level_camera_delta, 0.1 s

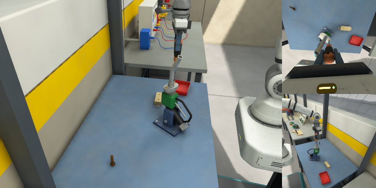R 154 342 891, 0 100 0, 3 0 100, 32. Base. Camera 744, 0 55 84, 100 0 0

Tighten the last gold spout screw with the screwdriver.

R502499498501439500491 B500500500
